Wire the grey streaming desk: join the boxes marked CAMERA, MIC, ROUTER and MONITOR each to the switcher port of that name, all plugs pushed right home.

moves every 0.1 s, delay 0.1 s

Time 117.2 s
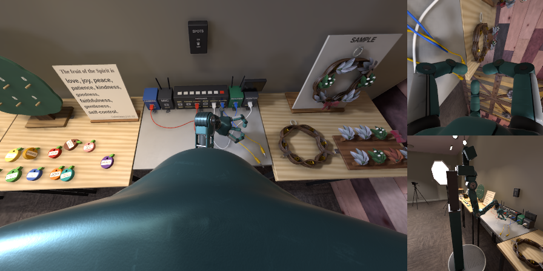C565 R547652329592538498532420449032t500476637i521512636m479512636e498645261 E501564

R512505486509516505500
R512505486509517505500
R511506487509517505500
R511507487509517505500
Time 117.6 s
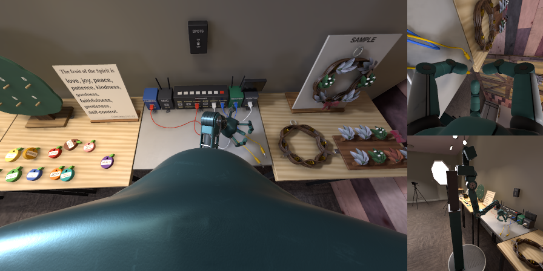C565 R552655322586547480521432430032t500476637i521512636m479512636e499645262 E501564

R512508486509517505500
R512509486509517505500
R511510486509517505500
R511510486509517504500
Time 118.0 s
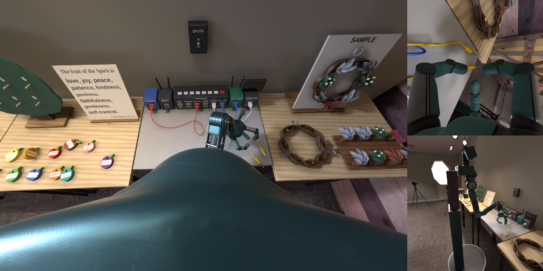C565 R556659315576557467507443418032t500476637i521512636m479512636e501645262 E501564

R511511486509517504500
R511511486509516504500
R511511486509516505500
R511511485509517505500
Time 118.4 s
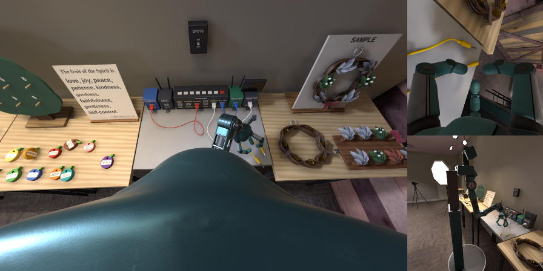C565 R561664309563566459490454412032t500476637i521512636m479512636e503645261 E501564

R511512486509517504500
R511512486509517504500
R511512486508517504500
R511511486509517504500
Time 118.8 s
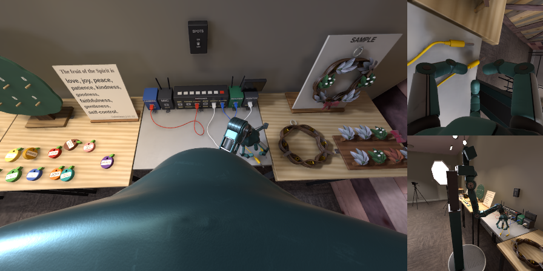C565 R565669303547575454471464411032t500476637i521512636m479512636e505645260 E501564

R510511486509517504500
R509510487508515504500
R505506493504509503500
hold
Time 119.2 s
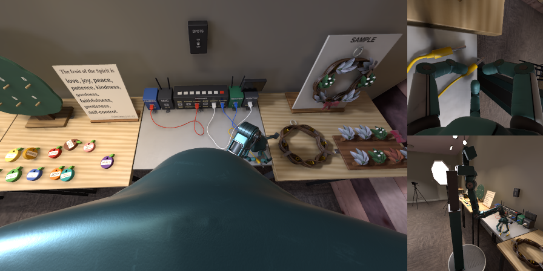C565 R568673298532583454453472416032t500476637i521512636m479512636e506645259 E501564

hold
hold
R500506500500500499500t500502500i499499500m501499500
R500513500t500505500i496497500m504498500
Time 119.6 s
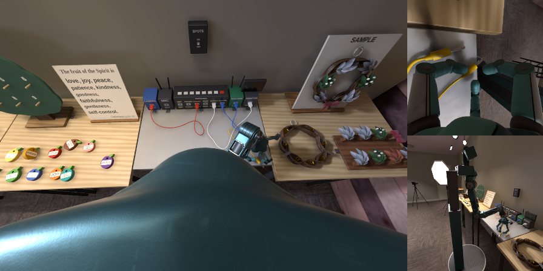C565 R568674298531583454452472417032t500476637i521512636m479512636e507645259 E501564

R500515500t500505500
R500511500t500504500i496497500m504497500
R500506500t500504500i496497500m504497500
Ri496497500m504498500
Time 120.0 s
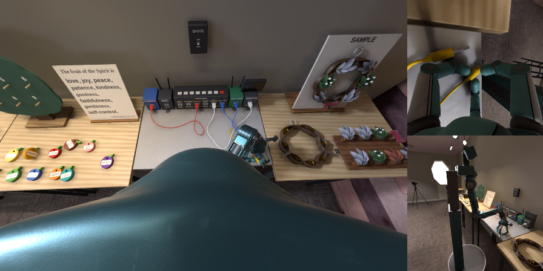C565 R568678298532583454452472417023t500481636i517510637m483510636e506645258 E501564

Rt500504500i496497500m504498500
R500502499500501500500t500504500i495497500m504498500
Rt500504500m501499500
Rt500502498i496498497m504498497
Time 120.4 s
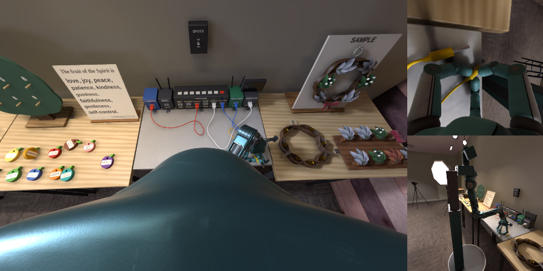C565 R568679298532583454451472417014t500485637i513507637m486508637e506645258 E501564

Ri496497496
Rm505497496
Rt500502497i498499499
Rt500503497i499500501m506497496
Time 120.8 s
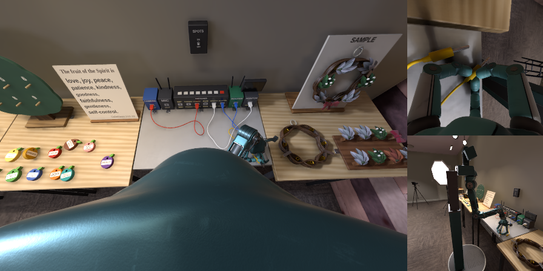C565 R568679298531583454451472417011t500484636i509505633m487508636e506645258 E501564

hold
Rt500505497i499499501m507496495
R501500500
R501493500t500506496i498499500m508494494
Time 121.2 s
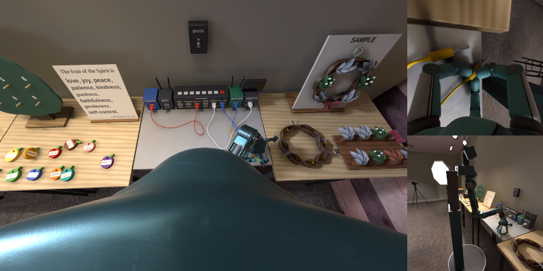C565 R568679298531583454451472417011t500484636i509505633m487508636e506645258 E501564

R500484500i497498500m509494493
R500479500i498499500m508494494
R500479500m508494493
R500486500m508494493
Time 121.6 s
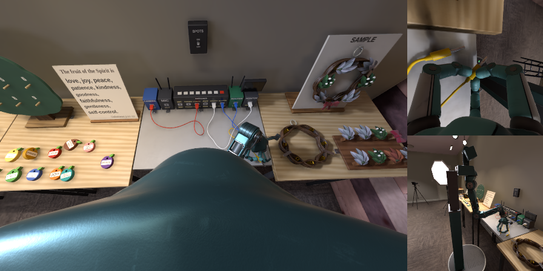C565 R568674298532583454451472417011t500484636i509505634m487508636e507645259 E501564

Rm508494493
Rm508493493
Rm508493493
R499497500500499499500m508493493
R495481504499495496500i499499500m508493493
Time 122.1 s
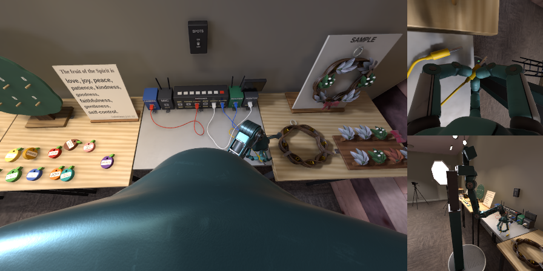C565 R568670298532583454451472417011t500484636i509505634m487508636e508645260 E501564

R491464507498490493500m508493493
R488454510498488492500m508493493
R486453510498488492500t500507495i498499500m509492492
R483455510498487491500t500508494i497498499m510491490
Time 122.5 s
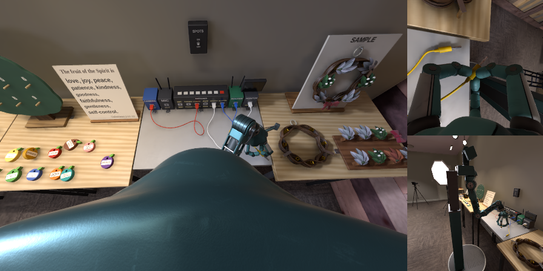C565 R565655301545578457460475412011t500484636i509505634m487508636e507645262 E501564

R481458510497486491500t500509494i496498498m511490489
R477466511497485492500m511490489
R472474512497485493500m511490489
R466485512497485493500m511490489
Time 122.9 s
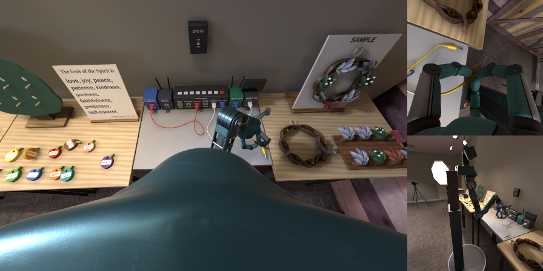C565 R557639306563570466477476406011t500485636i509505634m487508636e505644267 E501564

R462493513496485494500i496498499m511490489
R459499512496484495500m511490488
R457502511496484496500t500509493i498499500m511489488
R456505509497484496500m511489488
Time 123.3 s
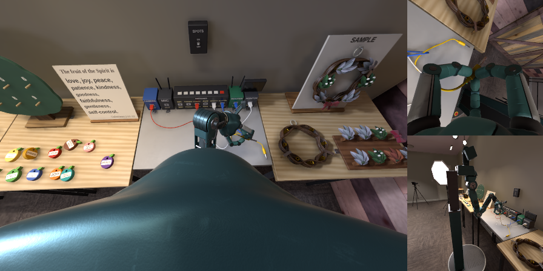C565 R541636311575563478496472404010t500485636i508505634m487508636e498645264 E501564

R455506508497484497500m511489488
R455506505497483498500i499499501m511489489
R456506503498483498500m511489488
R457506502498483499500m511489488
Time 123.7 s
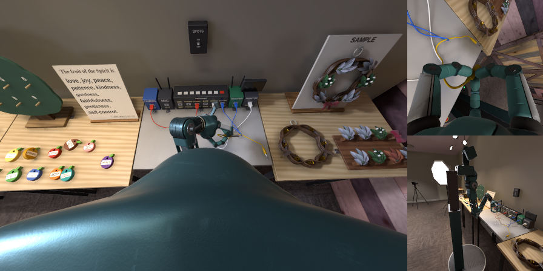C565 R523638315581559495517468407010t500485636i508505634m487508636e494646258 E501564

R458505501498484499500m511489488
R458505499498483499500i499500501m511489488
R458505498498483500500m511489488
R459504496498483500500m511489488
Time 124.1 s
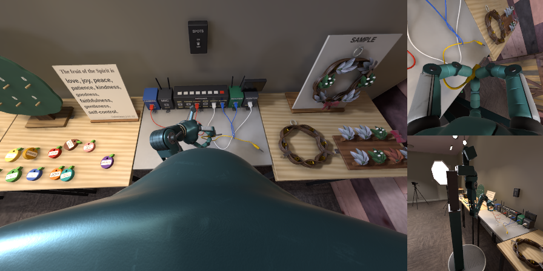C565 R505640315581557513538465415010t500485636i508505634m487508636e493646253 E501564

R461503495499483500500i500500502m511488488
R461502495499483500500m511488488
R461502495499483501500m511488488
R461501494498483501500m511488488
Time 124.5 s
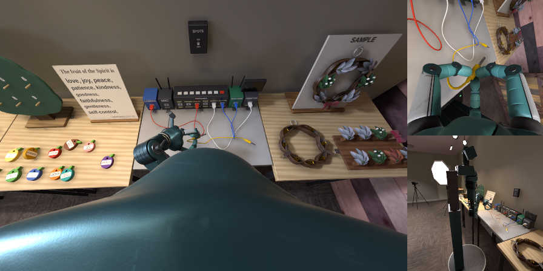C565 R488641314576557532558463427010t500485636i509505635m487507636e492646251 E501564

R462501492498483500500m511489488
R461501492498483500500t500508494m509490490
R461501491499483501500t500507495i500500499m508491492
R461499491498483501500t500508494i499499499m509490491
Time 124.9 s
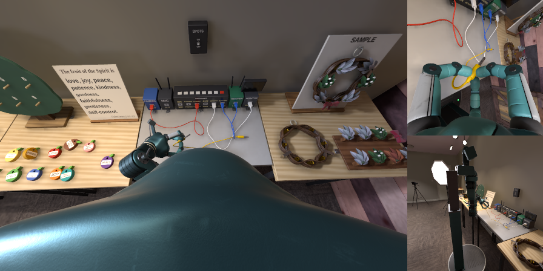C565 R474642312568557546572462442011t500485636i509505636m487507636e490646250 E501564

R461499490498483500500t500506495i501500500m508491492
R461499490498483500500t500507495m509491491
R461499489498483501500t500506495m508491491
R462498489498483501500t500507495i499499500m509491491
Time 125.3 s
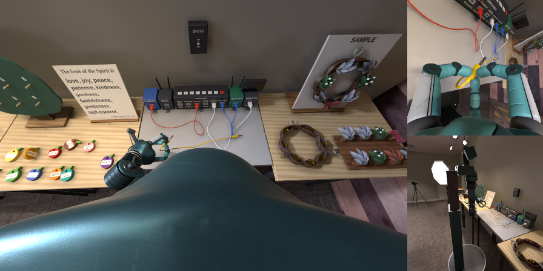C565 R455642308553559561585461465011t500485636i510506636m487507636e486646250 E501564

R464498489498484500500t500506495i499500500m508491492
R477499493499489500500m508491492
Rm508491491
R500500500m508491492
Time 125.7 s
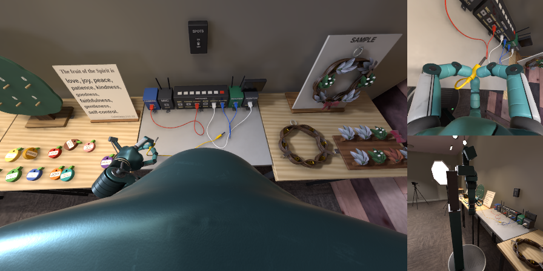C565 R443641305540560569590461482011t500485635i510506636m487507636e482645250 E501564

Rm508491492
Rm508491492
Rm508491492
Rm508491492
R492497501500498500500m508491492
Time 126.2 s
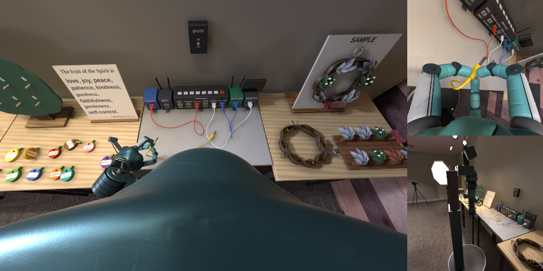C565 R443641305540560569590461482011t500485635i510506636m487507635e482645250 E501564

R478493504500494500500m508491492
R466489506500490500500m508491492
R461488507500489500500m508491492
R461488507500489500500m508491492
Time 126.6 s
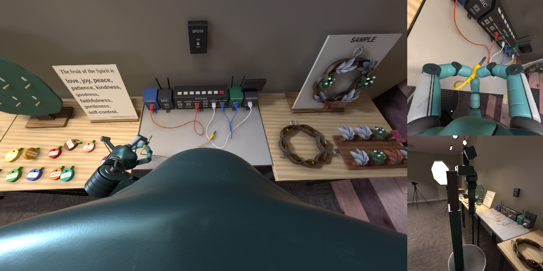C565 R435639306535560572591461489011t500485635i510506636m487507635e476644251 E501564

R462488507500489500500m508491492
R463487506500489501500t500506496m508491492
R463487506500489501500m508491492
R470490505500491500500m508491492
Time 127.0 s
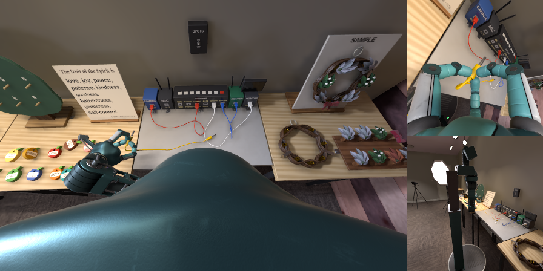C565 R419634309524560576592461503011t500485635i510506636m487507635e466640254 E501564

R484495503500495500500m508491492
Rm508491492
Rm508491492
Rm508491492
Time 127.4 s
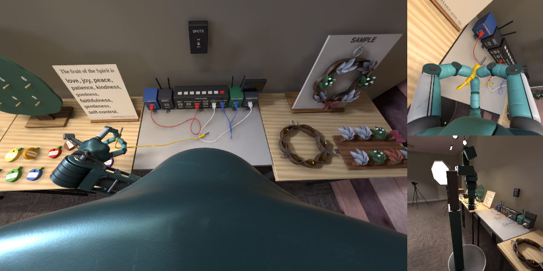C565 R411631310518560578591461510011t500485636i510506636m487507635e461637256 E501564

Rm508491492
Rm508491492
R499498500m508491492
R496488499502499500500m508491492
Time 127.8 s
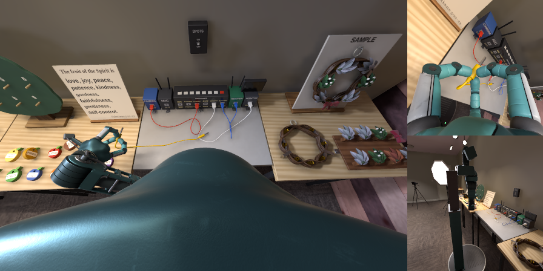C565 R411631310517560578591461510011t500485636i510506636m487507635e461638256 E501564

R492478499504498500500m508491492
R490473498505497499500m508491492
R490472499506497499500m508491492
R490472499506498499500m508491492
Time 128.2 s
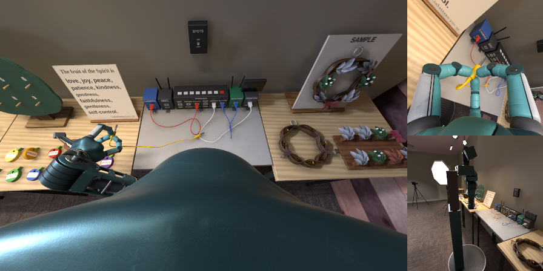C565 R409625310516558580591460510011t500485636i510506636m487507635e456635256 E501564

R490472499506498499500m508491492
R490472498505498499500m508491492
R492473498505498499500m508491492
R495483499m508491492
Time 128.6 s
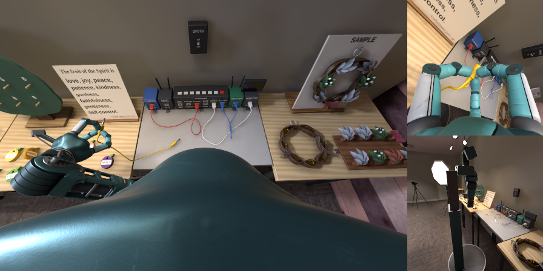C565 R404612310514550586590458510011t500485636i510506636m487507635e449630255 E501564

R498494500501499500500m508491492
Rm508491492
R501500500m508491492
R502502502m508491492
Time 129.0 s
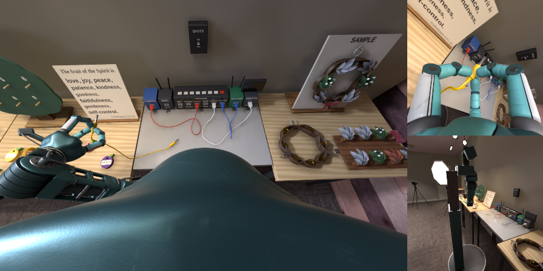C565 R403608310512548587590457511011t500485636i510506636m487507635e446628255 E501564

R509514514499499500500m508491492
R517527529497498499500m508491492
R523535537496498499500m508491492
R524536538496498500500m508491492
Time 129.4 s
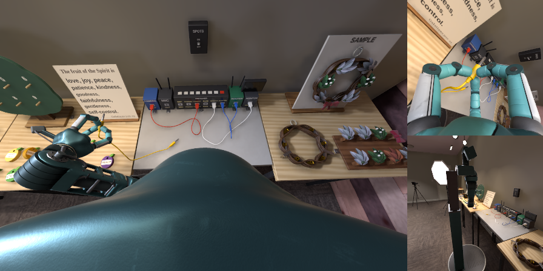C565 R406613315512549586589457512011t500485636i510506636m487507635e451632259 E501564

R524536536496498500500m508491492
R524535534496497500500m508491492
R525535534496497499500m508491492
R525535535496497500500m508491492
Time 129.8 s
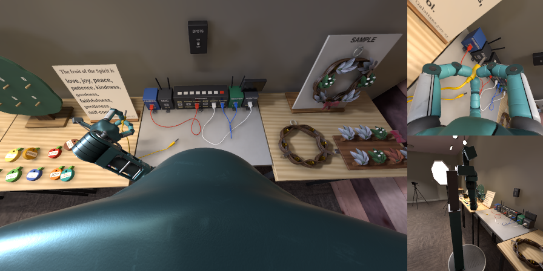C565 R416628330509554584589457518011t500485635i510506636m487507635e465638264 E501564

R525535535496498500500m508491492
R526535534496498500500m508491492
R526536534496497500500m508491492
R526536533496497501500m508491492
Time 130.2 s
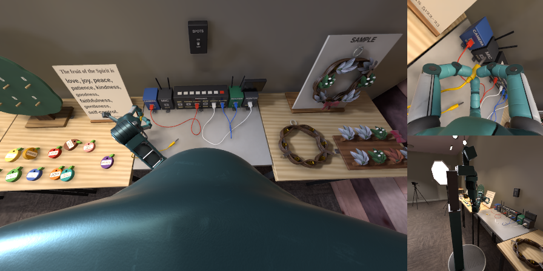C565 R426643344507559581588458523011t500485635i510506636m487507635e476641266 E501564

R527535533497497501500t500507495i498499499m509491491
R527535533497498501500t500508495i497498498m510490490
R527536533496498501500t500507495i498499499m509490491
R525533530496498501500t500508495i497498498m510490490
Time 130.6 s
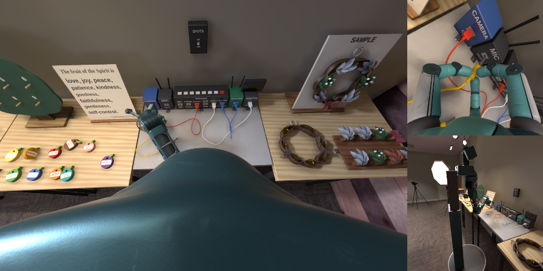C565 R437658358503563578587461528011t500485635i510506636m487507635e484642268 E501564

R517521519i496497497m511489489
R507508507500499500500m511489489
Rt500506496i500500501m507492493
Ri501500502m507492493
